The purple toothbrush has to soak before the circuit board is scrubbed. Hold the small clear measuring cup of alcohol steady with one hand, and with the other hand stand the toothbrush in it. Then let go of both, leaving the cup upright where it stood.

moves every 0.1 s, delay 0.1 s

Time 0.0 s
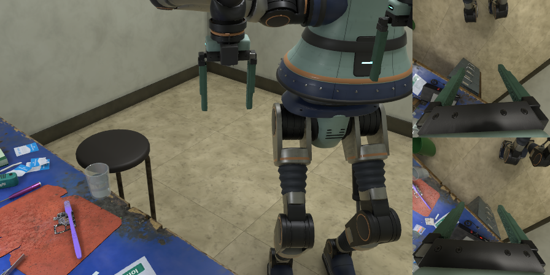C531 R510601441500600501600500506080e476554503 L593583439500600499600500507080e658539466

hold
R500502500 L500502500
R500508500e500508500 L500508500e500508500
R500517500e500517500 L500516500e500517500
R500523500e500522500 L500523500e500522500
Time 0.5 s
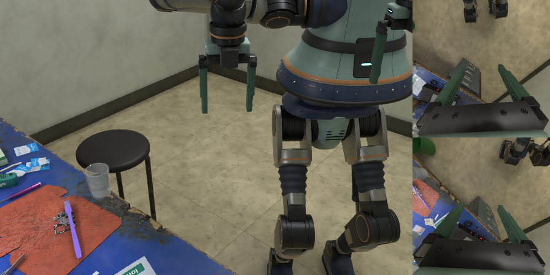C531 R510604442500600501600500506080e476555503 L593586439500600499600500507080e658540466

R500526500e499523501 L500527500e501524499
R500524500e500522500 L500524500e501523499
R500522500e500521500 L500521500e500521500
R500520500e500521500 L500520500e500520500
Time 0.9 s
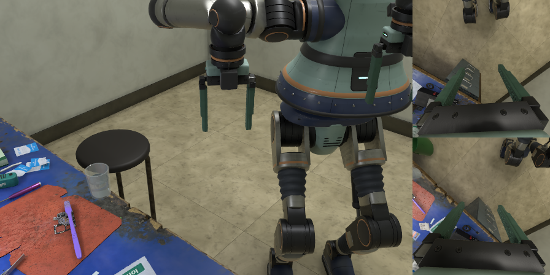C531 R510614441500600501600500506080e476565503 L593597439500600499600500507080e658550465

R500519500e500520500 L500520500e500520500
R500519500e500519500 L500519500e500519500
R500518500e500519500 L500518500e500519500
R500514500e501517499 L500514500e499516501
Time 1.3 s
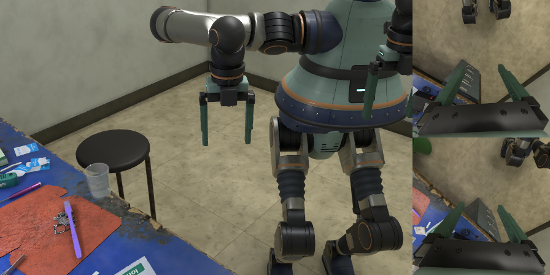C531 R510623442500600501600500506080e476574503 L593606439500600499600500507080e658559465

Re501511499 Le498510502
hold
R500500500
hold
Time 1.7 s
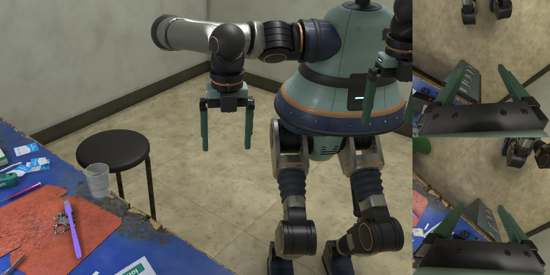C531 R510625441500600501600500506080e476579503 L593608439500600499600500507080e658563466

hold
R496501500500504499460 L497501501502498502460
R491502499499508498500 L493501502504496505460
R484503497499515496500 L486501504507493508460
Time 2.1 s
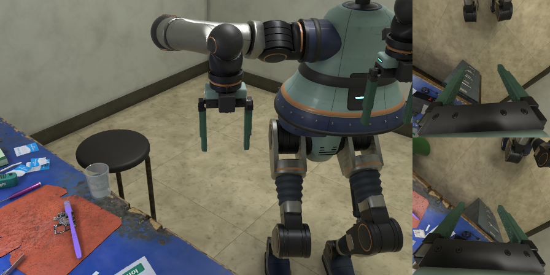C531 R509626441501600500600499502076e476579503 L592608440498600501600502509073e658564466

R478504495499521495500 L481500506510490511468
R471505494498527494500 L476501508514488515500
R468505493498530493500 L473500508515486517500
R466505493498531492500 L472500508516485517500
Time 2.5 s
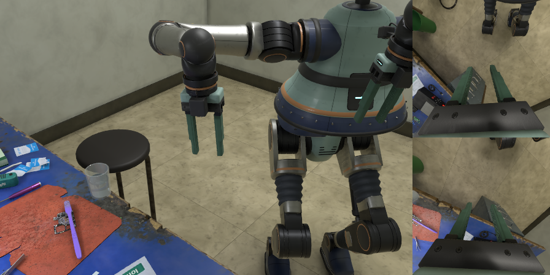C531 R498627439508600496594491468040e474583507 L584608443478596516595517526037e658568464

R466505492497531492500 L472499508516485518500
R465506492497532493500 L472498507516485518500
R466505492498532493500 L473498507516485518500
R465505493498532492500 L472498507516485518500
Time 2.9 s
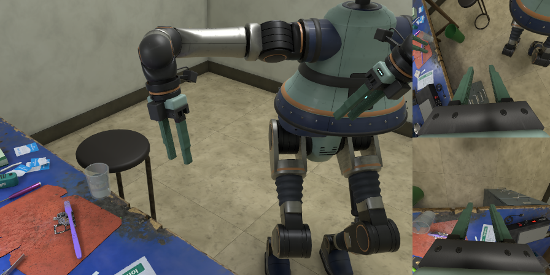C531 R485629436515598488572481433040e472588513 L573608446453583529582530549036e661578461

R465505492497532492500 L472497506516485518500
R464505492497532493500 L472497506516485518500
R465505492498531493500 L474497505516485518500
R464505492498532492500 L474497504516485518500
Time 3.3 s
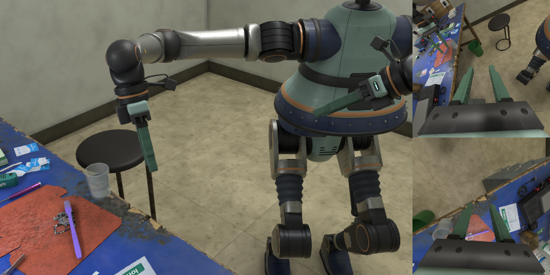C531 R468632433518595475524471407040e472591516 L559607449424556532556534576036e666590460

R463505492498532492500 L474496504516485518500
R463505492498531493500 L474496504516485517500
R464505492498531493500 L475497503515485517500
R464507491497532493500 L475497502516484518500e499526505
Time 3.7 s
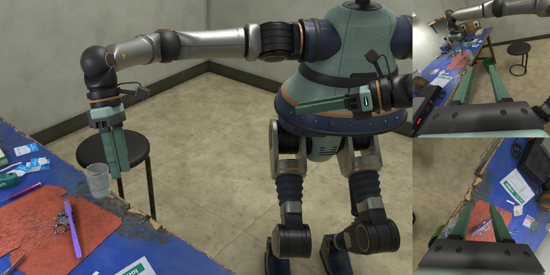C531 R451634430514592464475469408040e472591515 L548605451406527522529524592036e669604461

R465509490497533493500 L476496502516484518500e496523505
R468513488498532493500 L479497501513487516500e494520505
R471517485498531493500 L483498501511489513500e491516504
R477520484498528494500 L488498500509491510500e492509502
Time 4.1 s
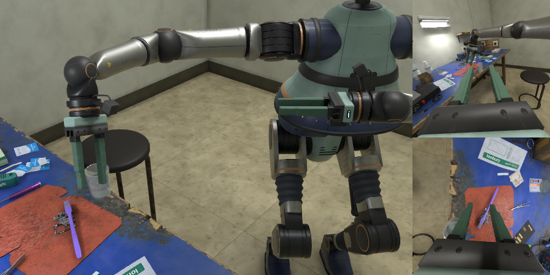C531 R438638426506590457436470429040e473590512 L539604451400502507507509599036e667614463

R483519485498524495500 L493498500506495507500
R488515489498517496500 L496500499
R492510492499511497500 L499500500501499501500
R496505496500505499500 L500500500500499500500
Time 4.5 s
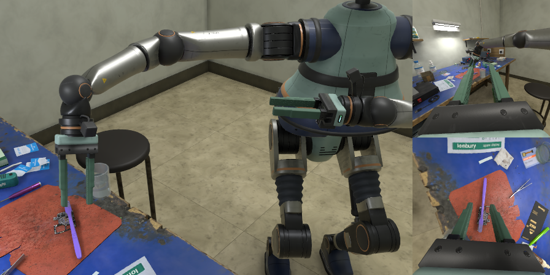C531 R430646420497589454412475459040e474589505 L535604451400491498498500600036e665618464

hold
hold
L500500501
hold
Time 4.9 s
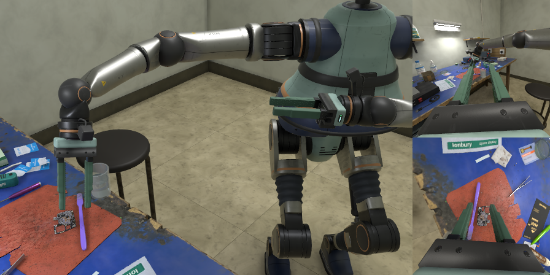C531 R429647419496589454411476461040e475589503 L535603451400491497497500600036e665616463

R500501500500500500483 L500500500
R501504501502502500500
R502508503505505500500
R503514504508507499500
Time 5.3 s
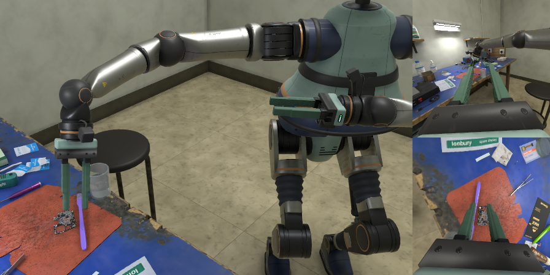C531 R429648420495590456410477463023e475589503 L535603452400491497497500600036e665616463

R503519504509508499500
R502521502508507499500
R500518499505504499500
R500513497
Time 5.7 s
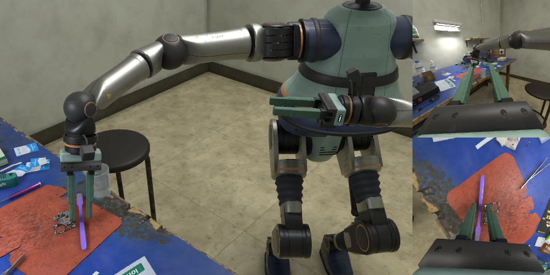C531 R430656421492594468406482470023e477589498 L535603452400491497497500600036e665616463

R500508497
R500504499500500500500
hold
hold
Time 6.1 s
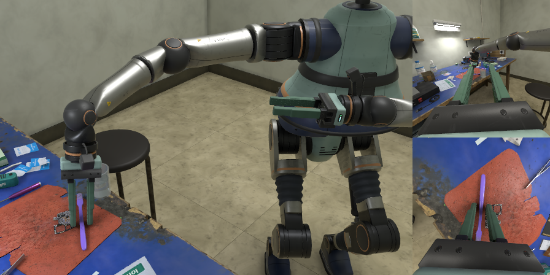C531 R430659420493595469406483470023e478591494 L535603452400491497497500600036e665616463

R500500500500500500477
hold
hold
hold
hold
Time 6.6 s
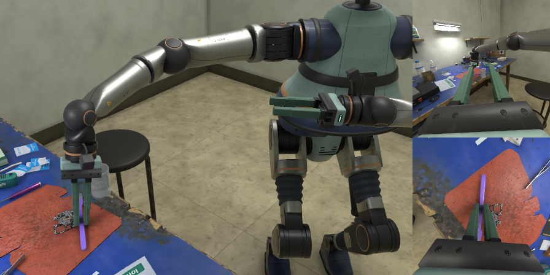C531 R430659420493595469406483470009e478591494 L535603452400491497497500600036e665616463

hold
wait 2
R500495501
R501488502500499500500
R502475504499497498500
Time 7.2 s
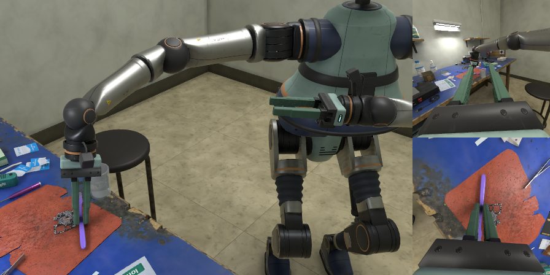C531 R430658420493595468406483470008e478590495 L535603452400491497497500600036e665616463

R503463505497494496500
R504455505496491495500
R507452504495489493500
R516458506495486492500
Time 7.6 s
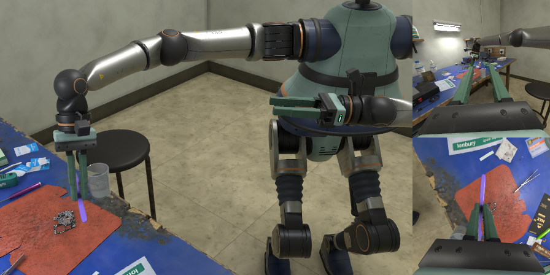C531 R432641422502593464409487461008e477587498 L535603452400491497497500600036e665616463

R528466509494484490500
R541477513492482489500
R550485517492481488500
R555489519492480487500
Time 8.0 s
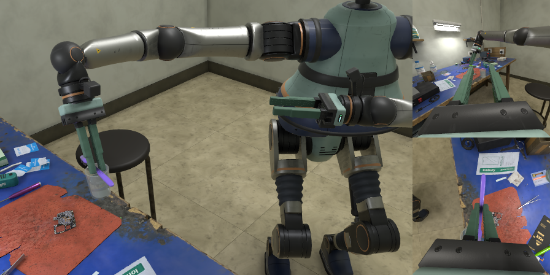C531 R446628426525587457419494441008e474586505 L535603452400491497497500600036e665616463

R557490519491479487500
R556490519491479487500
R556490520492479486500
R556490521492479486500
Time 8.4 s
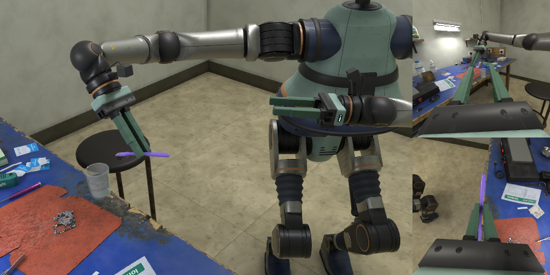C531 R470623434553574458440498420008e471593519 L535603452400491497497500600036e665616463

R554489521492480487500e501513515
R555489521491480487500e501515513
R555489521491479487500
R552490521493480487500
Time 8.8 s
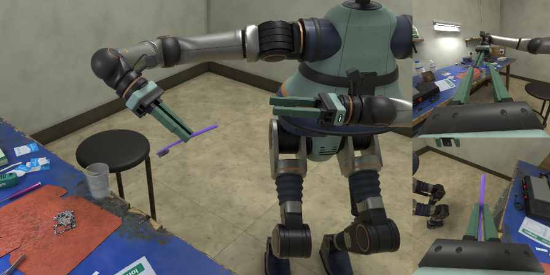C531 R490619442574559467462496407008e471599526 L535603452400491497497500600036e665616463

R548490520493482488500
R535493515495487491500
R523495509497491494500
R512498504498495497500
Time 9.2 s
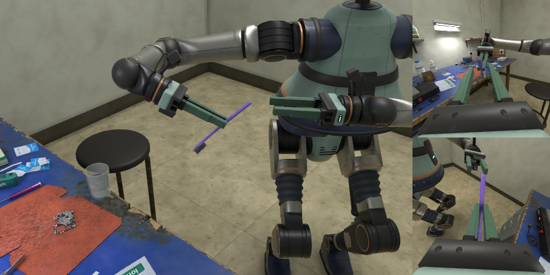C531 R510615450588544483486490402008e472601529 L535603452400491497497500600036e665616463

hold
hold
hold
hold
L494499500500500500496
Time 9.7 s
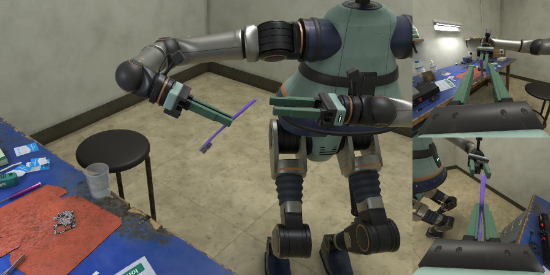C531 R513614451590541486490488401008e472601528 L535603452400491497497500600036e665616463

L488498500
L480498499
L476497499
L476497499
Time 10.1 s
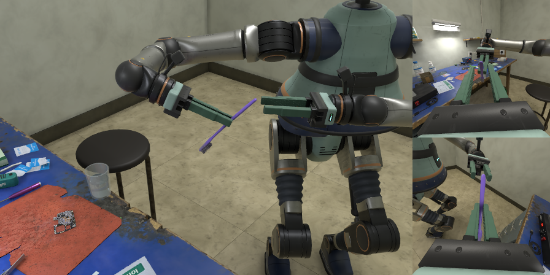C531 R513614451590541486490488401008e472601529 L529603451400491497497500600032e660616463

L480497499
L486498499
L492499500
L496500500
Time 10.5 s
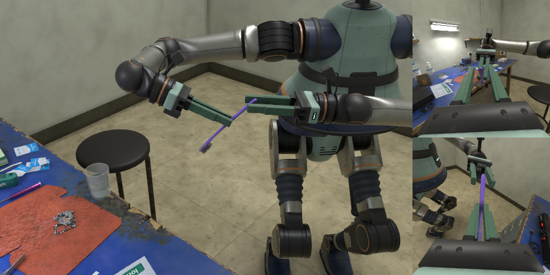C531 R513614451590541486490488401008e472601528 L521602451400491497497500600032e651615464

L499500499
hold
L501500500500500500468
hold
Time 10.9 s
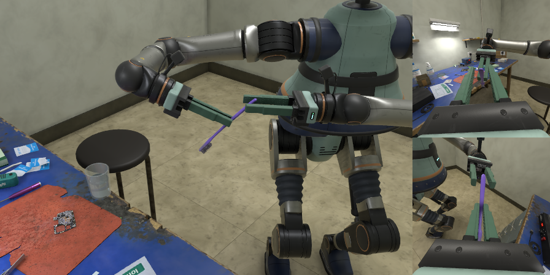C531 R513614451590541486490488401008e472601528 L520602451400491497497500600032e650615464

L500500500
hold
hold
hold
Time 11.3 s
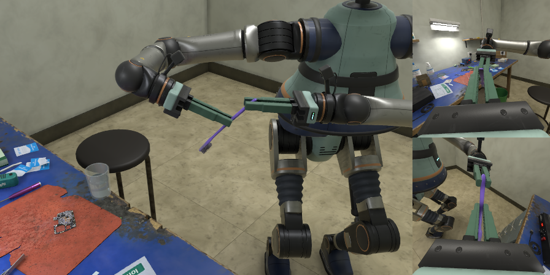C531 R513614451590541486490488401008e472601528 L520602451400491497497500600009e650615464

hold
hold
R500500500500500500517
hold
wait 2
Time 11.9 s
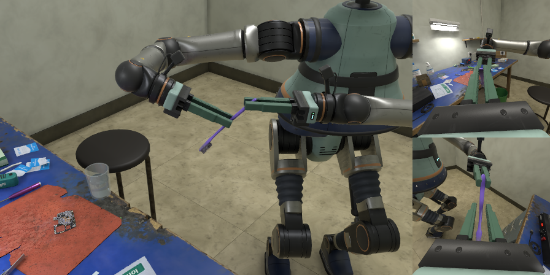C531 R513614451590541486490488401025e472601528 L520602451400491497497500600009e650615464

R497498501500500500540
R492496501500500500540
R483494502501501500540 L499499500
R474494504501503500537 L498499500500500499500
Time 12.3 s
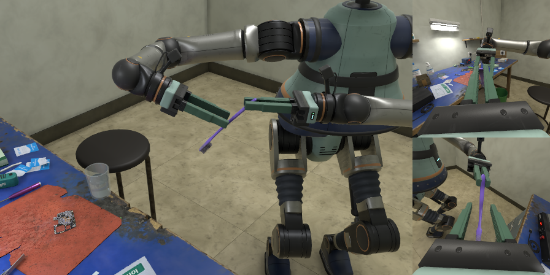C531 R510613451590541486490488401048e472601528 L520602451400491497497500600009e650615464

R467497504502507501500e501507504 L496499501500500498500
R465504503504511502500 L494498502500499498500
R464509502504514503500 L492498502500499497500
R463512502505517504500 L492497502500499496500
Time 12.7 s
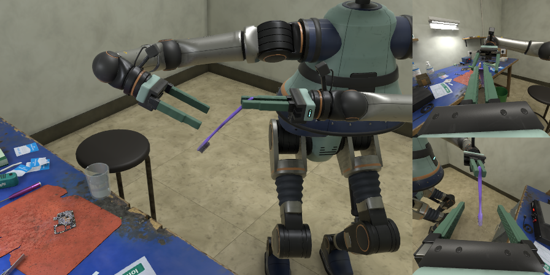C531 R496613453587544476477492403080e472603530 L518601452400494496496500600009e649610463

R463512502505518504500 L492497501500499496500
R464512502505517503500 L492498500500499497500
R464513502505517503500 L491498501501499497500
R463513503505517503500e503506510 L491497502501499496500
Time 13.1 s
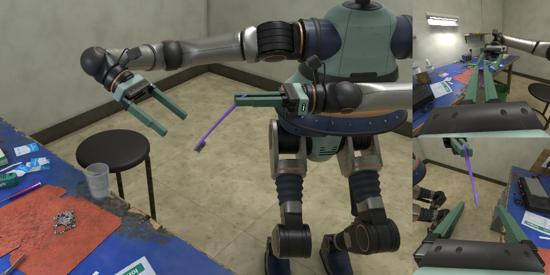C531 R480618454576550458453497412080e473605536 L515600452400499495495500600009e646599461

R463513503505517503500e502505507 L492497501500499496500
R463513502505517504500e502503507 L492498501500499496500
R463513503505517504500 L492498501500499497500
R463513504505517503500 L491497502500499497500
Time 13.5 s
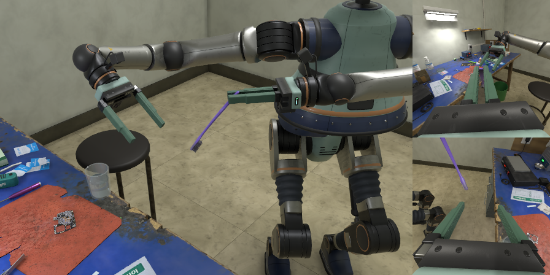C531 R464624455560558445432500426080e474607539 L511599453400505494494500600009e642589462

R462513504505518503500 L492497501500499497500
R462513503505517504500 L492498502500499496500
R463513503505517504500e500500502 L492497501500499496500
R463512503505517503500e501501501 L491497502501499497500
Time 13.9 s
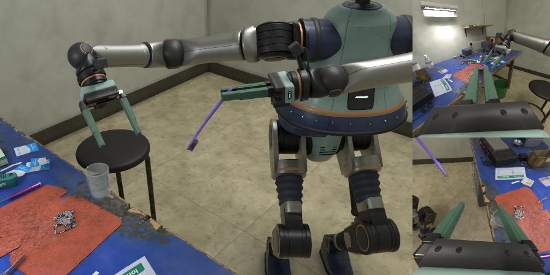C531 R447630457542565436416501446080e474606542 L507597453401510492492500600009e637582464

R466514503504515503500 L492497501501499497500
R473517500504513503500 L492497502500499497500
R483518497503509502500 L494498501500500497500
R493514495501504501500 L495499501500500498500
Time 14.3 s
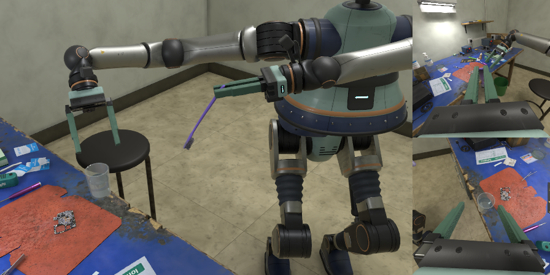C531 R434636458525570433406501466080e474606542 L504596454401515491491500600009e633575467

R498509496500502501500
R500504498
hold
hold
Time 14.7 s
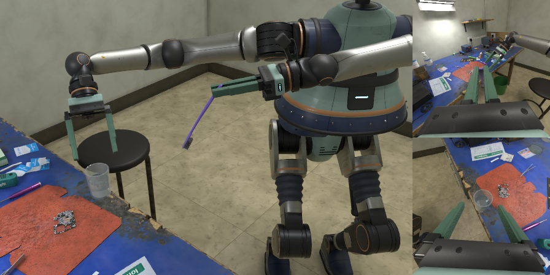C531 R433640457522571433405500468080e474606542 L503596454402516491491500600009e631574468

hold
R501505496
R501510491 L500501501
R502516485 L499503501
R503521481 L500504501
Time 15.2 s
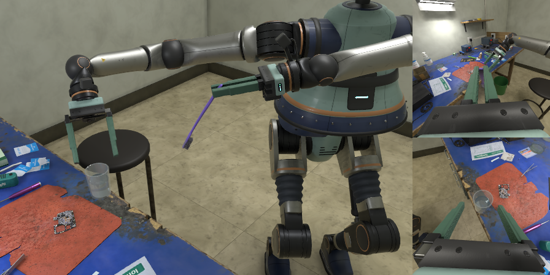C531 R433641456522571433405500468080e474606541 L503596454402516491491500600009e631574468

R505521481 L500504500
R505517484 L500503500
R503512489e499503492
R502507493
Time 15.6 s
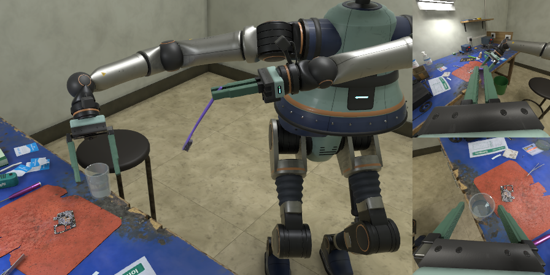C531 R435650448523571433405500468080e473606536 L503597455402516491491500600009e631575468

R501503497
hold
hold
R500500500500500500471
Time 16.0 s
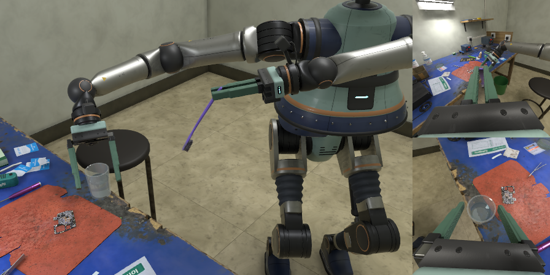C531 R435652445522571433405500468080e473607535 L503598455402516491491500600009e631575468

hold
hold
hold
hold
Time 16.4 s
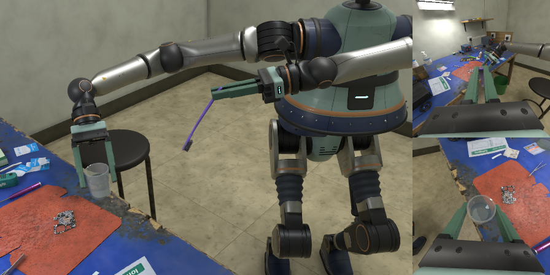C531 R435652445522571433405500468056e473607535 L503598455402516491491500600009e631575468

hold
hold
R500501500500500500495
hold
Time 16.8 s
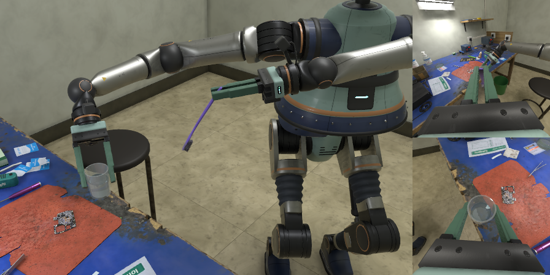C531 R435652445522571433405500468054e473607535 L503598455402516491491500600009e631575468

hold
hold
hold
R501499500
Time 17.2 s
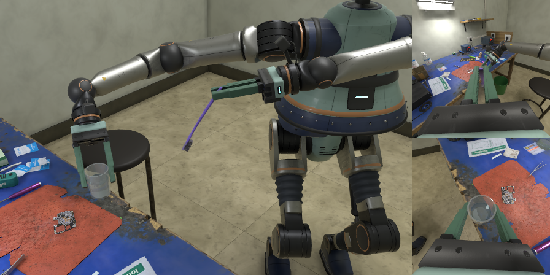C531 R435652445522571433405500468054e473607535 L503598455402516491491500600009e631575468

R503497501 L500500500
R506494501
R509492501
R515493501
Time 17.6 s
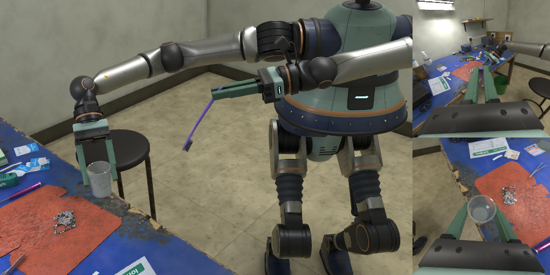C531 R437651446522571433405500468054e473607537 L503598455402516491491500600009e631575468

R522494502
R528495503
R531497503e507508520
R534499503e507508518
